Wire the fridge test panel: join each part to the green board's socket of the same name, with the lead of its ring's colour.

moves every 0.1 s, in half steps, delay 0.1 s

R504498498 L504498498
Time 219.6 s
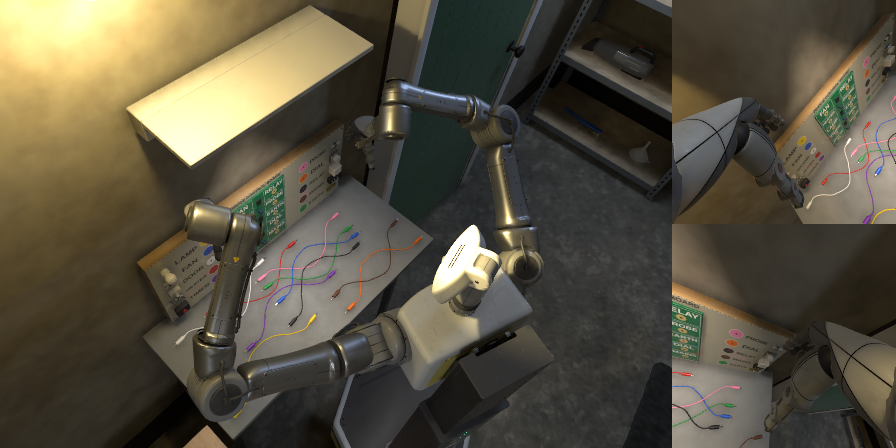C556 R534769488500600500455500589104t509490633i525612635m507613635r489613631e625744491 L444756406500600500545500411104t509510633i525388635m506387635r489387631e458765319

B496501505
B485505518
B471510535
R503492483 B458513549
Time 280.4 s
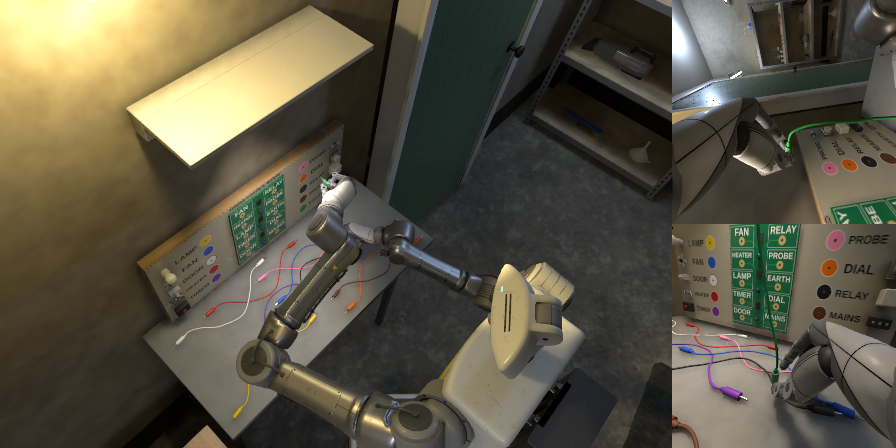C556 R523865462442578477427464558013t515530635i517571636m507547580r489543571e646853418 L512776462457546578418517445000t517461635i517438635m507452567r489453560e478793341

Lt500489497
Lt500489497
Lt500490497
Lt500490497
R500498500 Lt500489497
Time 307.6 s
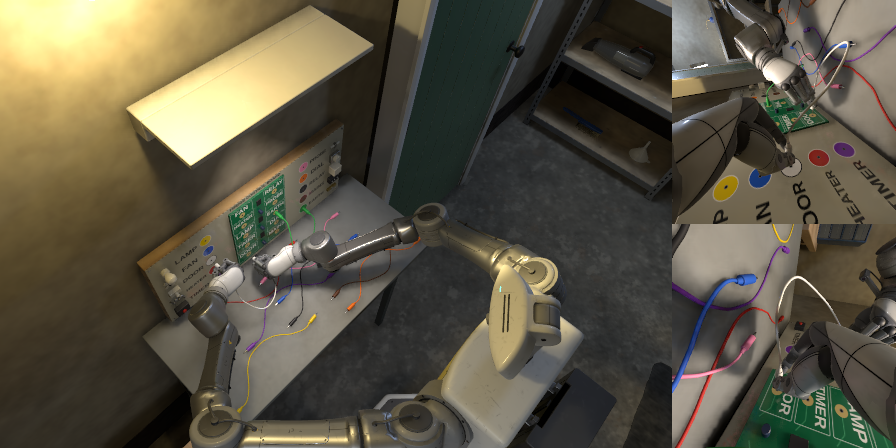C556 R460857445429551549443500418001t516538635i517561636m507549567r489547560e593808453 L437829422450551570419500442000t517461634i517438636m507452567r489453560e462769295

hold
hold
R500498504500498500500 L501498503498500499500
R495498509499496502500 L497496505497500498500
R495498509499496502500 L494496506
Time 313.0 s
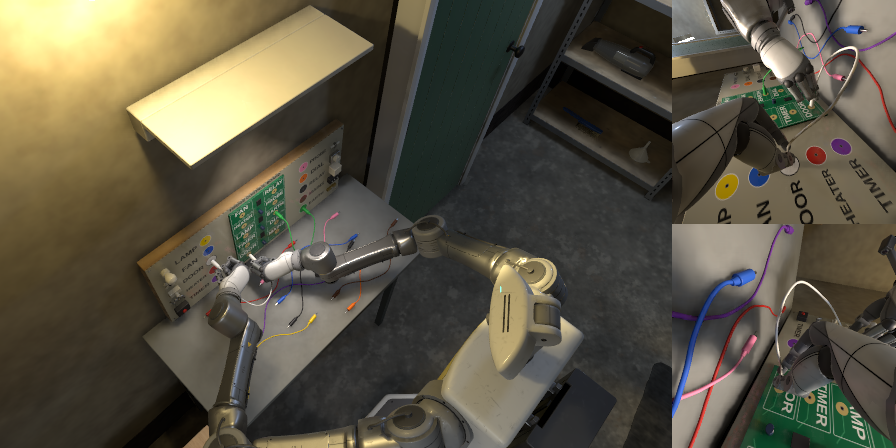C556 R460858445435547560432500426000t517540635i518561637m507547580r489543571e593816448 L438830422436547560432500427000t517461634i518440636m507453580r489457571e466791289

Rt501508497i501492496m500500497r500500497 Lt500498500
Rt502512497i502488496 Lt501492498i502510497m500500499r500500499
Rt501513496i502487496m500500496r500500497 Lt501487496i502514495m500500496r500500497
R502496501t501510497i501489497m500500497r500500497 L501496503t501485495i502516494
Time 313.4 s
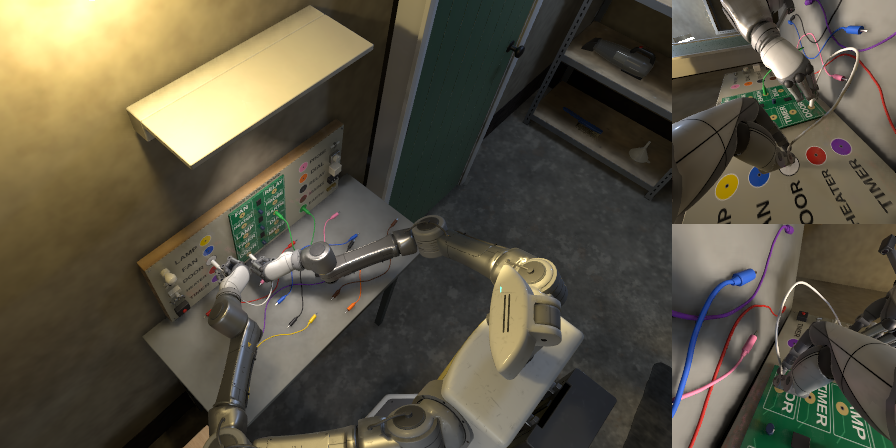C556 R460858445435547560432500426000t517541635i518559636m507547577r489543568e593816448 L438830422436547560432500427000t517460635i518443636m507453580r489457571e466791289

R499496506t501512497i501488496m500500497r500500497 L497496505t501485495m500500496r500500497
R495496509t501510497i502490497m500500497r500500497 L493496508t502485495m500500497r500500497
R492498514t501512497i502489496m500500497r500501497 L491498511t502486495m500500497r500500497
R490500517t501513496i502487495m500500497r500501497 L487498513t502486495m500500497r500499497
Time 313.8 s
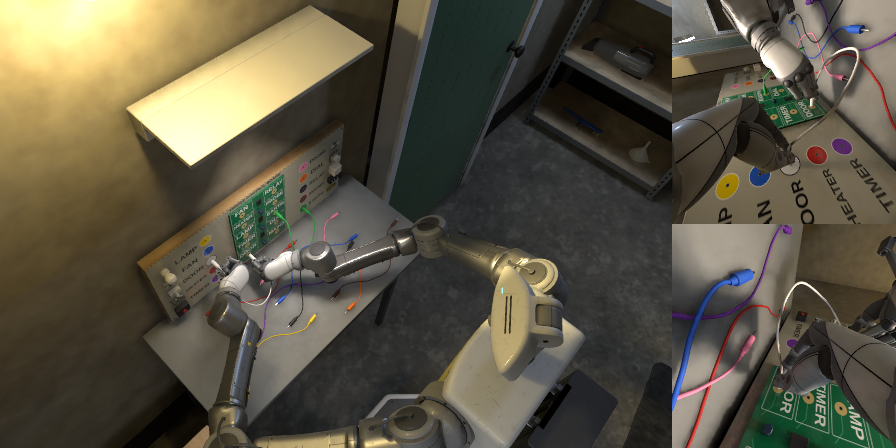C556 R460857445435547559433499426000t517541635i518559636m507547574r489543565e592815448 L438830423436547560431500427000t517460635i518443636m507453575r489456566e466790290

R488500521t501513496m500500497r500501497 L484500516t502485495m500500497r500499497
R486500524t501509497i502490497m500501498r500501499 L484502516t502485495m500500497r500499497
R484500527t501509497m500501500r500501501 L483502518t502485495m500500497r500499497
R483500529m500500501 L483502518t502485495m500499497
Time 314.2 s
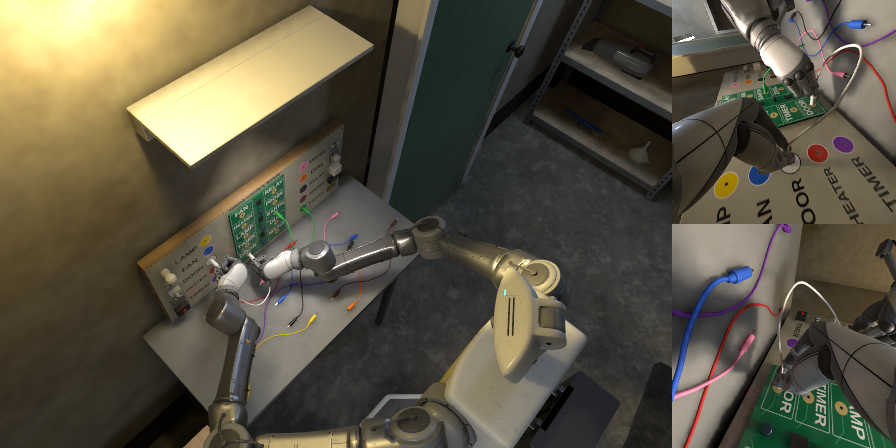C556 R459857445435548559433499426000t517542635i518560636m507548570r489545562e591815447 L436829424436547560431500427000t517460635i518443636m507453571r489455563e465789292

R483502529t501509498m500500502r500500502 Lt502485495r500499498
Lt502485495r500499499
Lt502485495m500499499r500499499
Lt502485495
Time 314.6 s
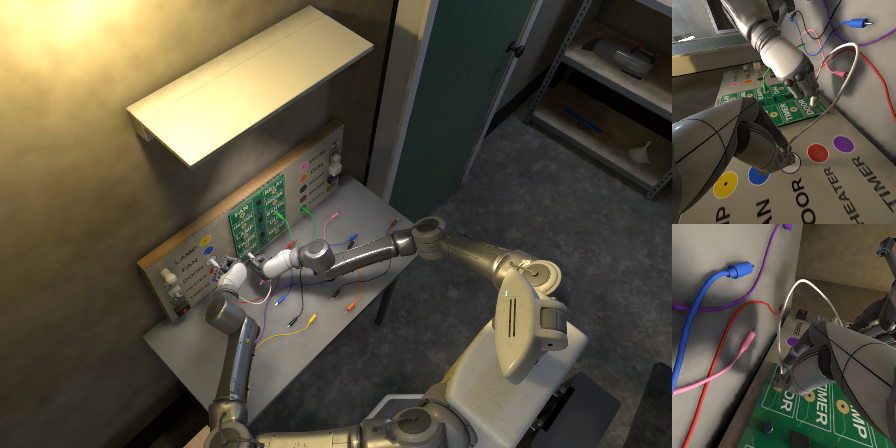C556 R459857446435548559433499426000t517541635i519559636m507548572r489545564e591815447 L436829424436548560432500427000t517461634i518444636m507452568r489454560e465789293

Lt502485495
R491500515t501508497i500492497m500499501r500499501 L492500509t501487496i502512496m500500501r500500501
R501500503t500502498i499499498m500499504r500499503 L504498500t500494498i500503498m500501505r500502505
R512498491499502502500t499495499i498507499m500500506r500499506 L517496487503500499500t499503500i499492500m500499508r500503507
R527494479497502505500t499492500i499509500m500500503r500499506 L530492474507500497500t499506500i498488500m500501510r500501506
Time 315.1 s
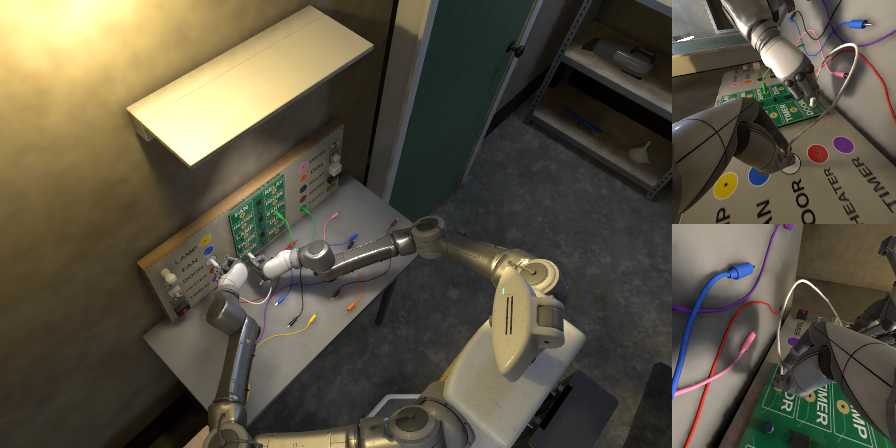C556 R459858446435548559432499427000t517540634i518559636m507547575r489544566e591815447 L437830424436547560432500427000t516462635i518444636m507452571r489455563e465789292

R541486466492500509500t499492500i499510500m500500502 L541488462511500493500i498486499m500501508r500501506
R548480463486498515500t499496500i499505500m500500502 L547484456517500487500i499492499r500500505
R548480466482500519500 L545486452520500482500i500497500
R547482468478500522500m500500502 L539490454525500478500
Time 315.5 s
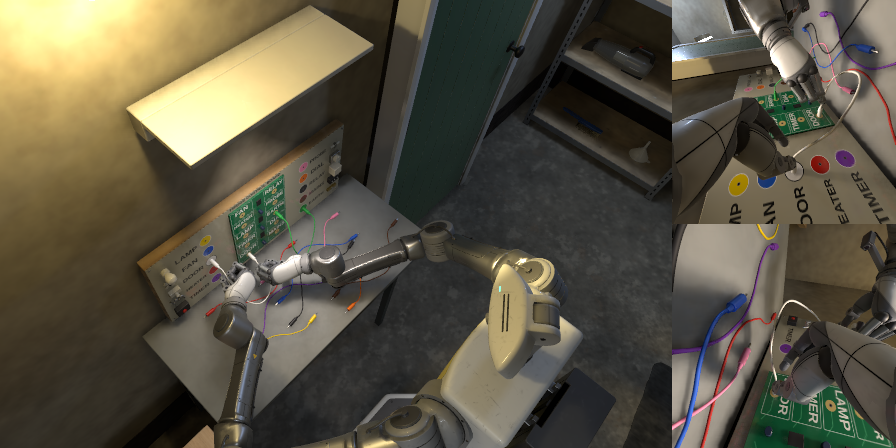C556 R466855439432547556433488427009t516533634i516569635m507547579r489543571e600821448 L445828416439547564432512427009t516467635i516431635m507453580r489456571e469797282

R546480469477500523500 L538492455527500474500
R547480468476502525500 L537492457527500474500i500501500
R552482464478502524500t500499500 L537492462523496474500
R557484459482500519500 L537496466516494473500
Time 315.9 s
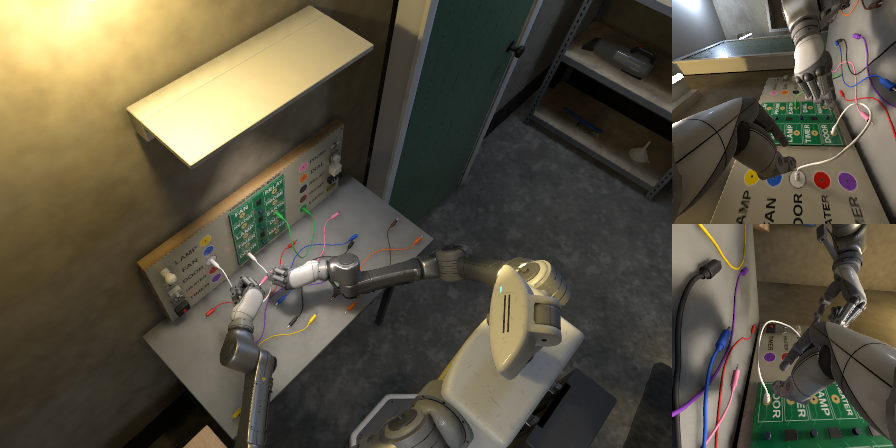C556 R476851432424545548436464432009t516533634i516569635m507547580r489543571e614837438 L453826407448545573437538432009t516468635i517431636m507453580r489456571e478809269

R560488461487502513500 L533500476510492471500
R562492470492506509500 L529506487504490470500
R562496486496512502500 L525510494499488467500
R562498502500518493500 L524510496494488466500
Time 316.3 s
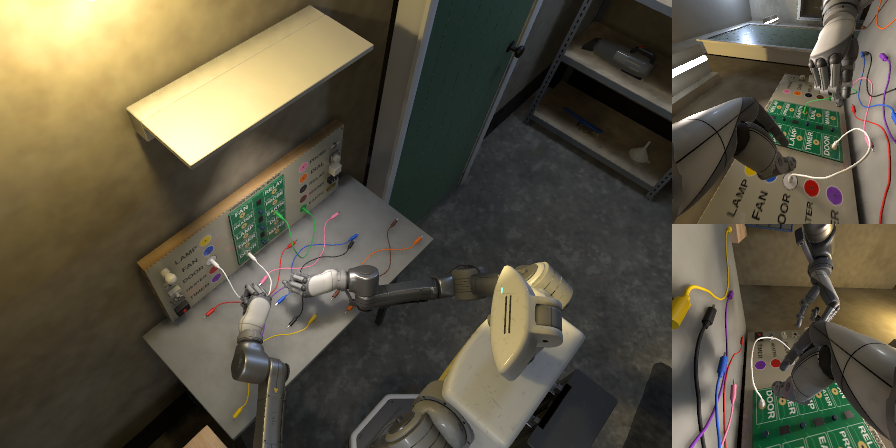C556 R489849424422542546438453438010t515532634i516569635m507547580r489543571e627848427 L460827402454552572453555431009t516468635i517432635m507453580r489456571e487820264

R561500523502524489500 L524512498492488467500
R559500545504528486500 L523512500492488467500
R557498557505532484500e525488524 L523512497493488465500
R556498559503532483500 L523512497493488465500
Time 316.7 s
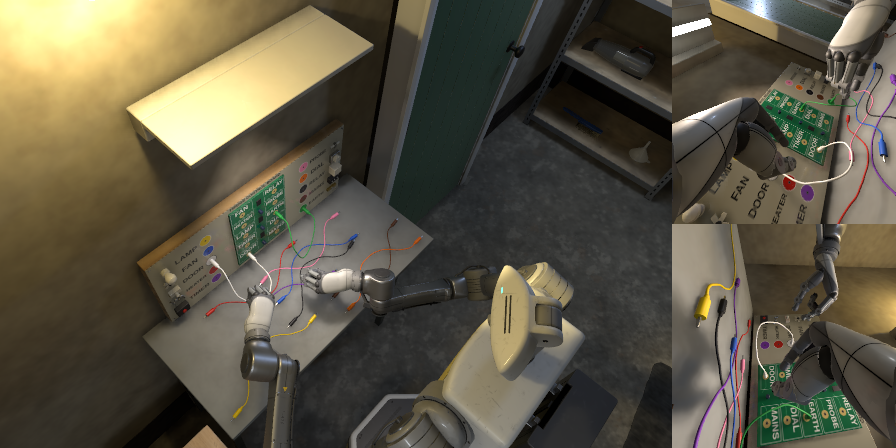C556 R502849431436548560423460450010t515532634i516569635m507547580r489543571e637849427 L464830401463566565474560424009t516468635i517432635m507453580r489456571e491826265

R556500559503532483500 L523512497492488467500
R556500559505534484500 L523512497492488467500
R555498561505534484500 L521512496493488465500
R555498561503534483500 L521512496493486465500
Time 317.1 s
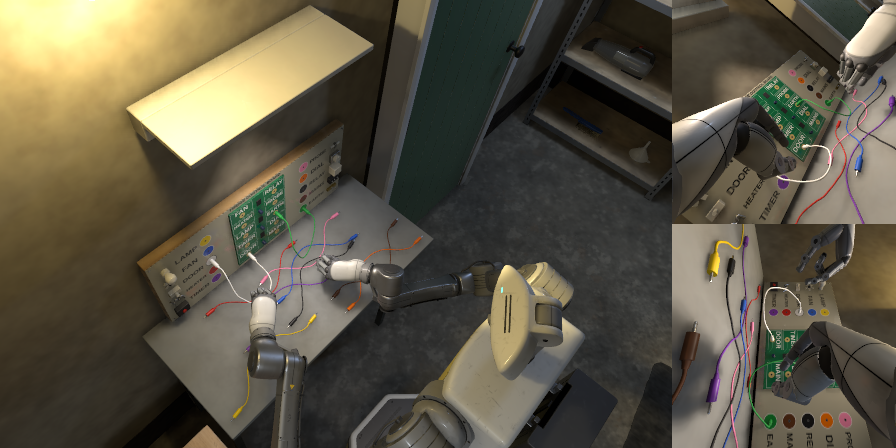C556 R515849445458552574409471469010t515532634i516569635m507547580r489543571e641847430 L469834400477578558497559420009t516468635i517432635m507453580r489456571e495831267

R555500561503532483500 L521512496492486467500
R555502563503532483500e499494509 L522512499492488467500
R555500563506534482500e496492511 L520514498492488467500
R554500562506534482500 L520514498493488465500
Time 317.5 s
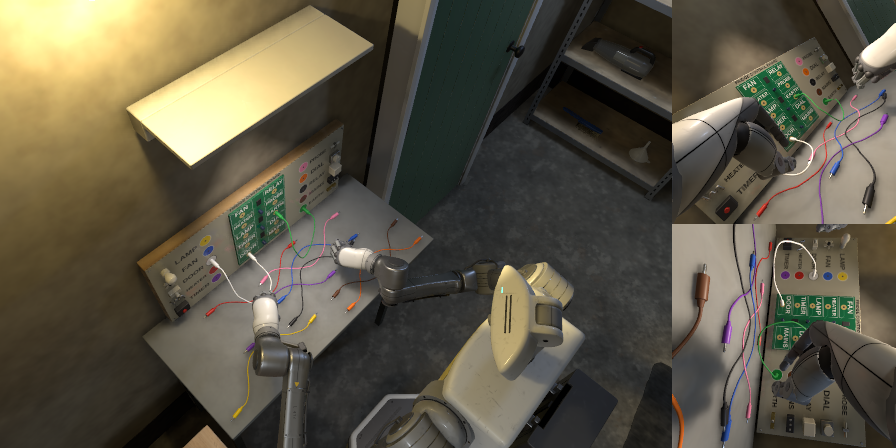C556 R528850459483554582402483491010t515532634i516569635m507547580r489543571e643846431 L474838399493585552520553417009t516468635i517432635m507453580r489456571e498835270

R549500562503532483500 L521514496493488465500
R544498563503532483500 L521514496492488467500
R529500564504528486500 L519514495492488467500
R509500566503522490500 L521514496493488465500
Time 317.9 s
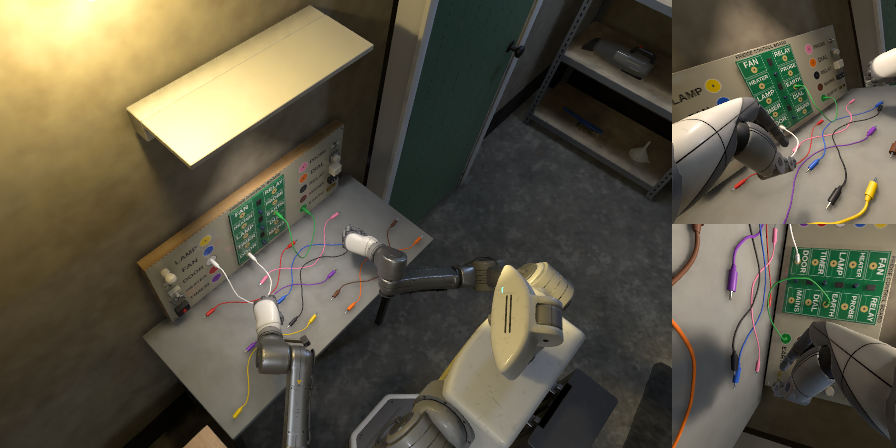C556 R539850473510553585401495514010t515532634i516569635m507547580r489543571e642845433 L479841399510587547540540418009t516468635i517432635m507453580r489456571e501838273

R483498567502516492500 L521516496493488465500e516516516
R460498567 L519516495492488467500
R442498566501504498500 L519516495492488467500
R432498567e433468530 L519516495492488467500
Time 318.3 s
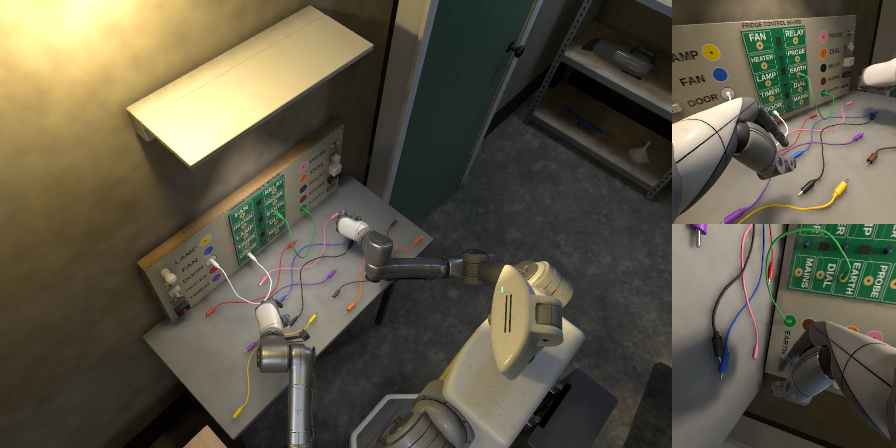C556 R534850488521551584403500524010t515532634i516569635m507547580r489543571e634842437 L484845398529585544556523420009t516468635i517432635m507453580r489456571e505842276

R444498551 L519516495493488465500
R474496524 L519516495493488465500
L517510494494492475500
L511502497497496489500
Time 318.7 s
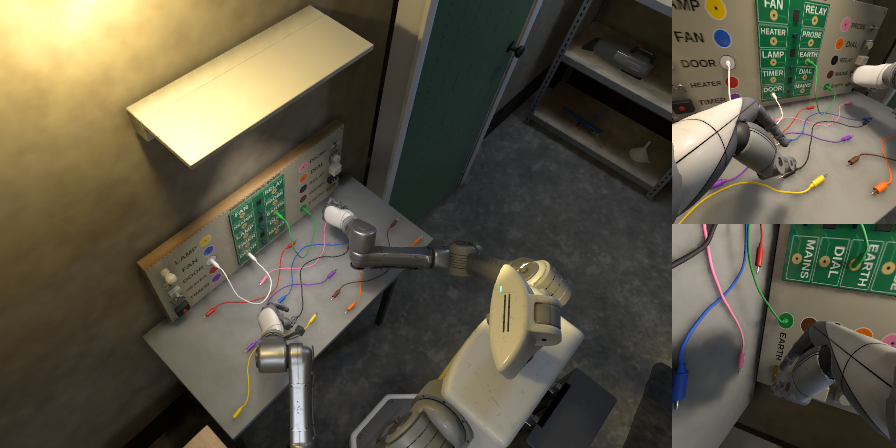C556 R525850496521551584403500525010t515532634i516569635m507547580r489543571e623837441 L488849397546577543566502425009t516468635i517432635m507453580r489456571e507844277

hold
hold
hold
hold
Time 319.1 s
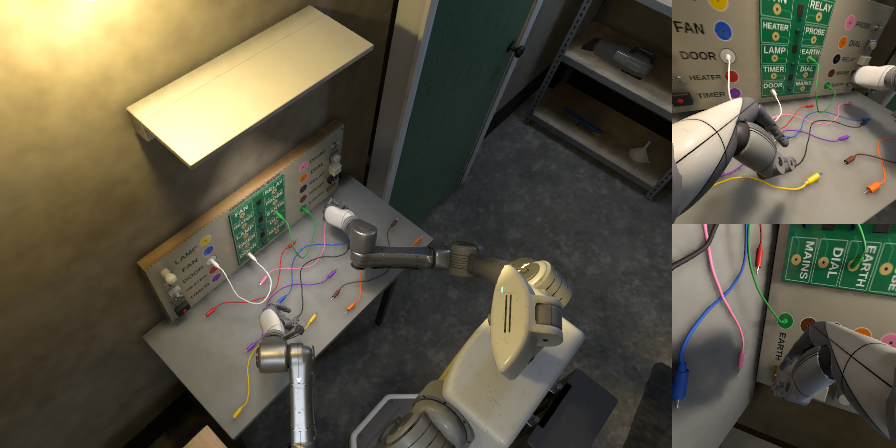C556 R525850496521551584403500524010t515532634i516569635m507547580r489543571e623838441 L489849397548577543567500426009t516468635i517432635m507453580r489456571e508845278

hold
L501498498
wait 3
R490526508500502500500
R483554518500506500500
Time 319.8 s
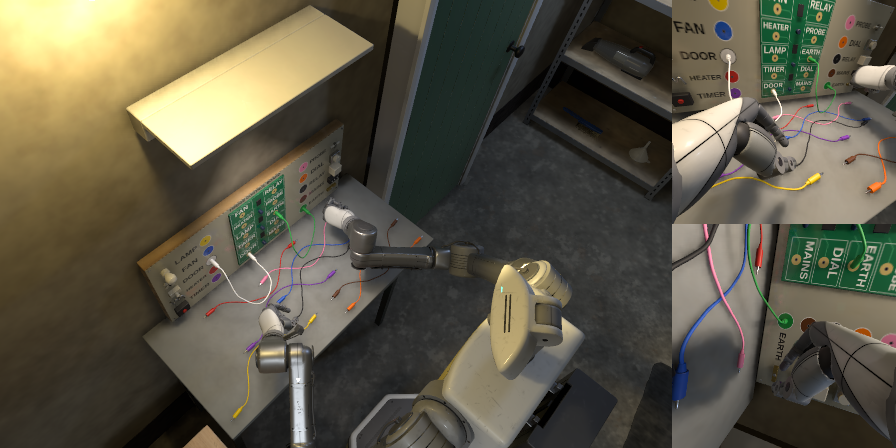C556 R525851496521551584403500524010t515532634i516569635m507547580r489543571e624838441 L489849397548577543567500426009t516468635i517432635m507453580r489456571e508844278

R479564520500508500500
R482562519500508500500
R488552512
R495542504
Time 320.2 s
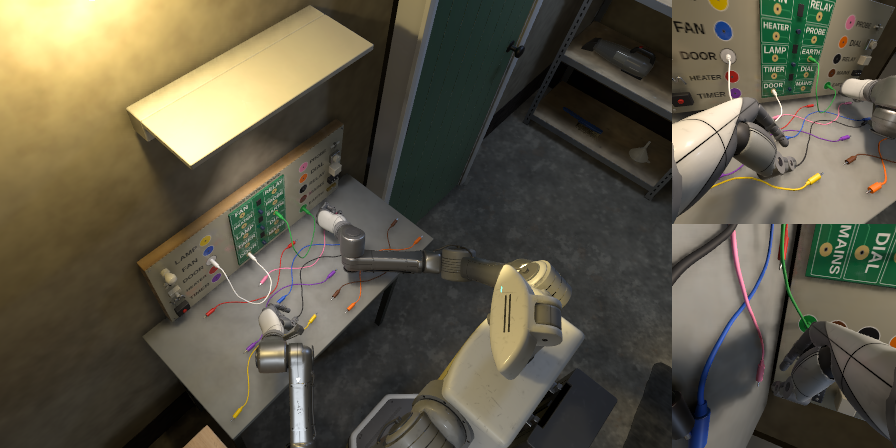C556 R520865501526551582405501530010t515532634i516569635m507547580r489543571e617838438 L488849397547577543567500426009t516468635i517432635m507453580r489456571e508844278

R500532500
R503522499
R503514499
R501508498
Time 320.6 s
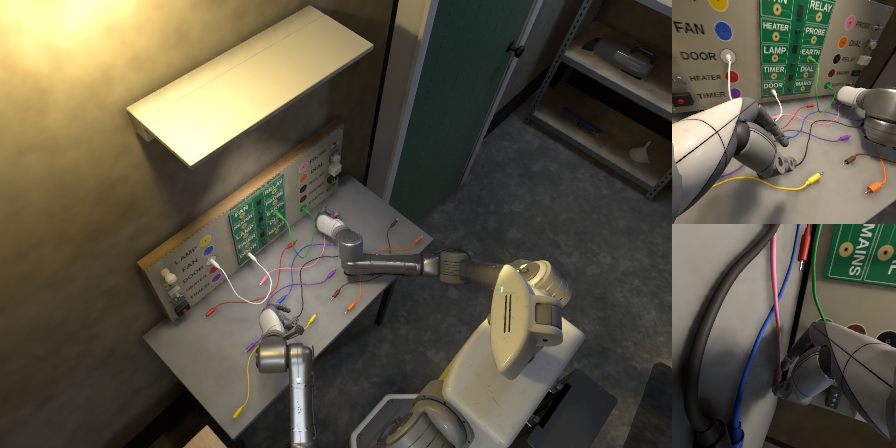C556 R520871501526551582405500530010t515532634i516569635m507547580r489543571e616839436 L489849397547577543567500426009t516468635i517432635m507453580r489456571e508844278

hold
hold
Rt500501500i500499500
Rt501505500i501496500
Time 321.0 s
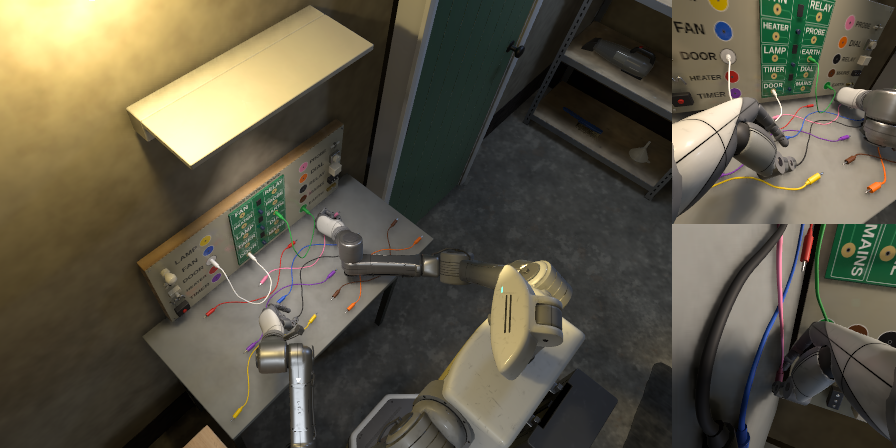C556 R520872501526550582405500530010t515532634i516569635m507547580r489543571e616840436 L489849397547577543567500426009t516468635i517432635m507453580r489456571e508844278

hold
Rt501505500i501495500
R503502499t501505500i501494500
Rt501505500i501493500
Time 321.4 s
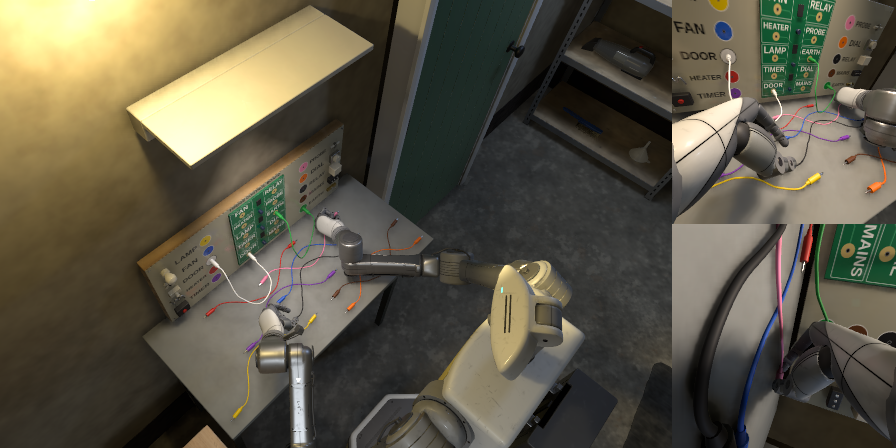C556 R520872501526550583405500530005t516535634i517567636m507547580r489543571e616840436 L489849397548577543567500426009t516468635i517432635m507453580r489456571e508844278

Rt501505500i501492500
Rt501506499
Rt501510497i502488496m500500499r500500499
Rt502518494i503481493m500500496r500500497
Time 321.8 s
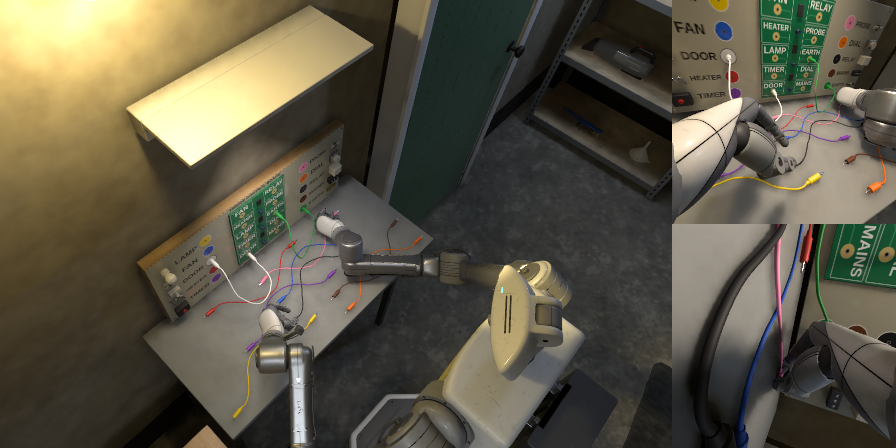C556 R520871501526550583405500530001t516538635i517563637m507547580r489543571e616840436 L489849397548577543567500426009t516468635i517432635m507453580r489456571e508844278

Rt503524492i505475490 Lt500501500i500499500
R503496499t502523492m500500497r500500497 Lt500502500i500497500
R503492499t502523492m500500497r500500497
R502490501t502520493i504480492m500500497r500500497
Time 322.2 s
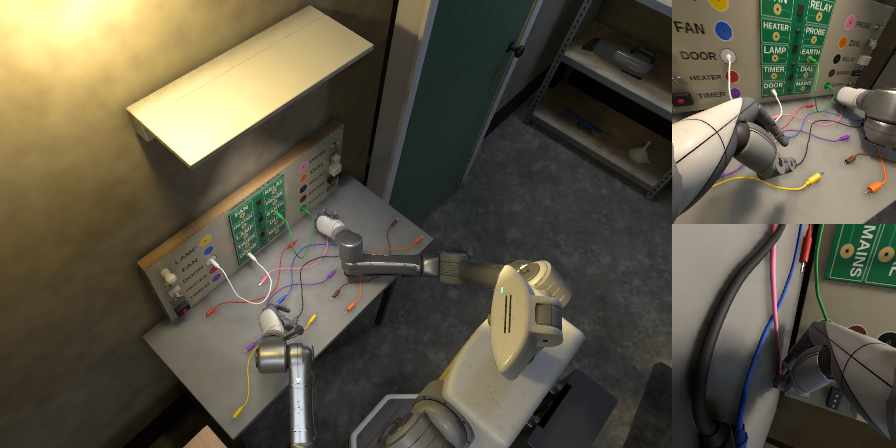C556 R520871501526551582405500530000t517539635i517560636m507547576r489543568e616840436 L488849397548577543567500426011t515469635i517430635m507453580r489456571e508844278

R503492499t502515496i503485495m500500497r500500497 Li499499500
Rt501513496i502487496m500500497r500501497
Rt502513496m500500497r500501497
Rt502513496m500500497r500501497
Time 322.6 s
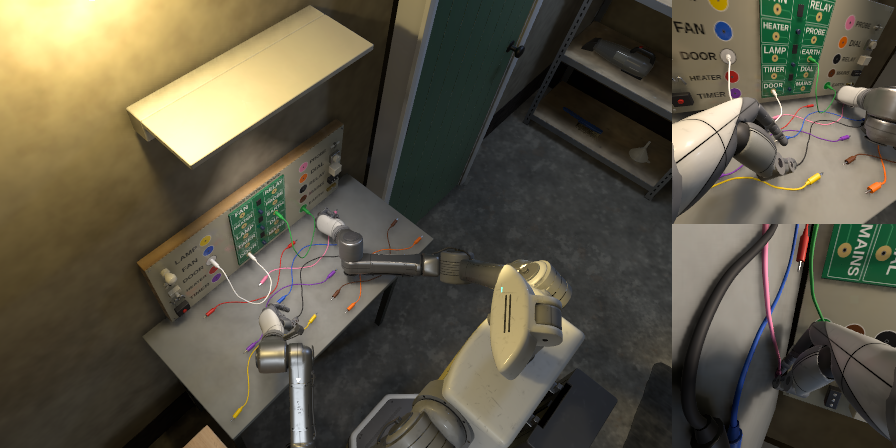C556 R520870501526551582405500530000t516538635i518561637m507547572r489544564e616840436 L489849397547577543567500426012t515469635i516429635m507453580r489456571e508844278

Rt502514496m500500497
R503496499
R503482499t501514496m500501498r500501499
R503468499
R503452499e498488515
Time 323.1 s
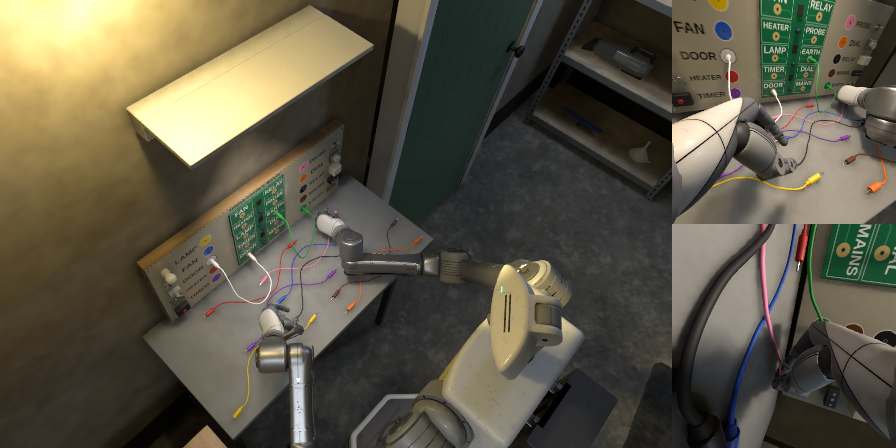C556 R520869501526551582404500530000t516538635i517560637m507548569r489545561e616839436 L488849397548577543567500426012t515469635i516429635m507453580r489456571e508844278

R505444496t502514496r499501499e500486516
R515446486e508494510
R531456472e521506503
R549470457500502500500t502515495i503486495e539516493
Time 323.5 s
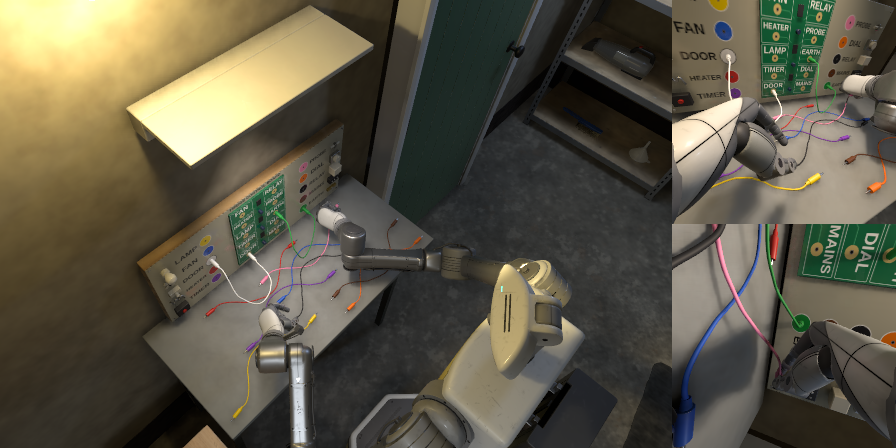C556 R521859500525551582404500529001t516538635i517560637m507549568r489546560e618838439 L488849397548577543567500426012t515469635i516429635m507453580r489456571e508844277

R564484443t502518494i503484494e551524484
R572494434t502520493i503482493
R572496431500500500500t503521493i503480492
R556486433500496500500t503523492i503478491
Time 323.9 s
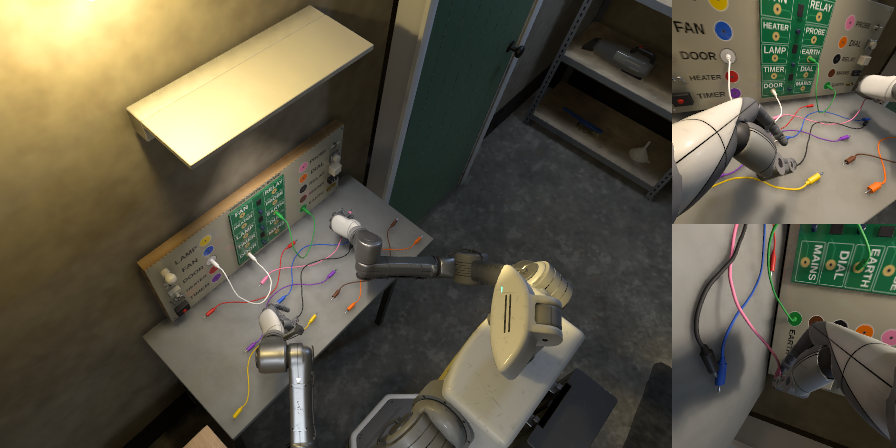C556 R534854488525551582404500530000t516538635i518560637m507548568r488546560e629843436 L489849397548577543567500426012t515469635i516429635m507453580r489456571e508844277

R535474437502492501500t503525491i503476490
R509454442502486504500t503525491
R485436447502480504500t504525491e496492511
R471426450501476505500t504525491e482484522
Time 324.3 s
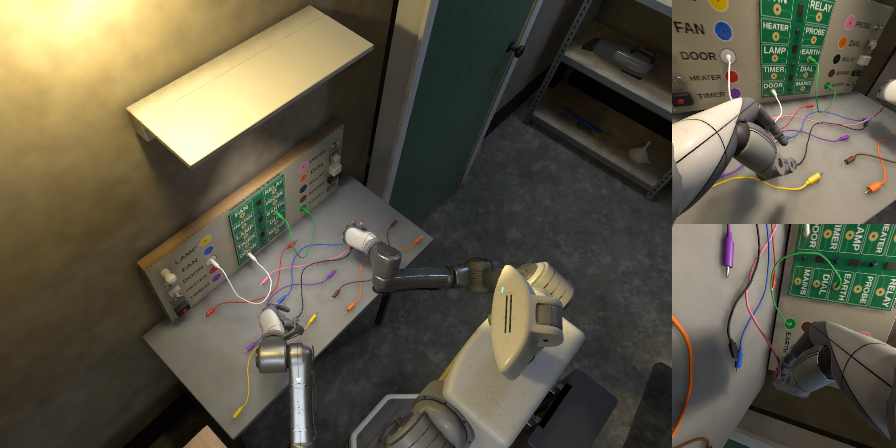C556 R541848475518551584403498523000t516538635i518560637m507548568r488546560e638846432 L489849397548577543567500426012t515469635i516429635m507453580r489456571e508844278

R463422452501474505500
R460420453501474505500
R460420453500474507500t503519494i503482494
R463420452500472507500t503517495i503484495
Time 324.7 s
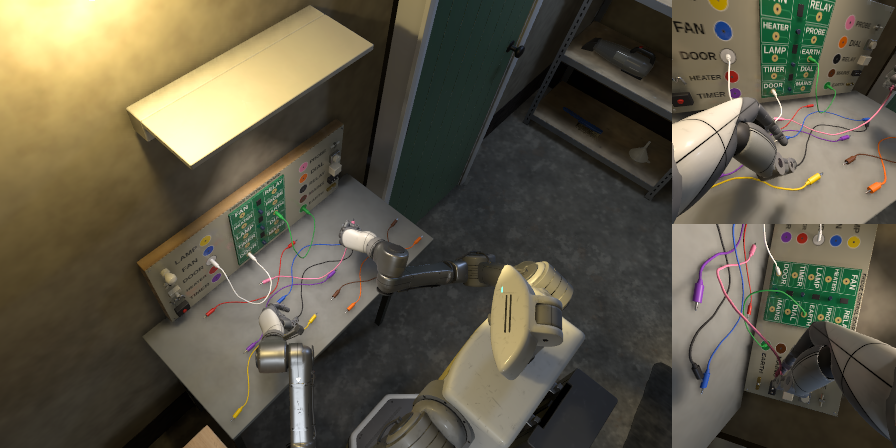C556 R532832464500550587400494504000t516538635i517560636m507548568r488546560e633843436 L489849397548577543567500426012t515469635i516429635m507453580r489456571e508844278

R462420454502472508500t503515495i503486495
R462418454502474508500t503517495i503484494
R462420454501474505500t503515496i502486495e455466529
R464420455501472505500t503514496i501487495e457460533
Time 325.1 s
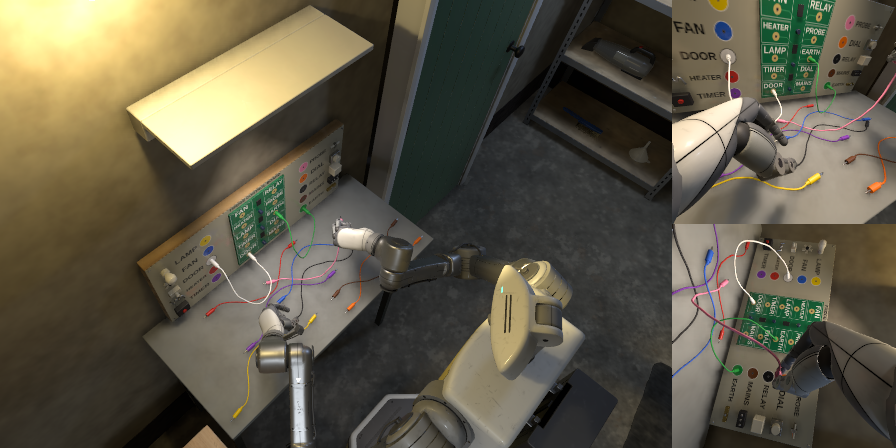C556 R523815454480549585402488483000t516538635i518560637m507548568r488546560e624838441 L489849397548577543567500426012t515469635i516429635m507453580r489456571e508844278

R465420458500470507500t503515495i501486495
R470420461500470507500t503517494i502484494
R475422464500468504500t504519493i503482493
R477422468499466502500t504521493i504480493
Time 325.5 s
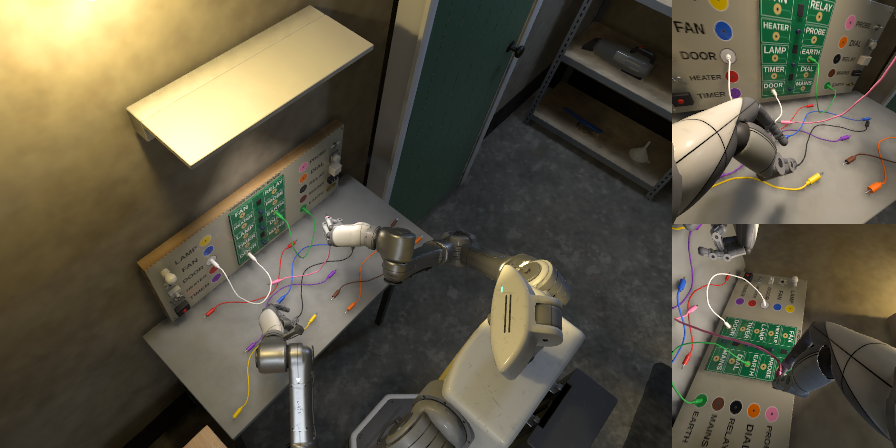C556 R514798445460547579408485463000t516538635i517560636m507548568r488546560e615829447 L488849397548577543567500426012t515469635i516429635m507453580r489456571e508844278

R481422470499464502500t504523492i504478491
R484420472499462502500t504525491i503476490
R483422474499462502500t504524491i501475489
R484422476499466502500i502476490
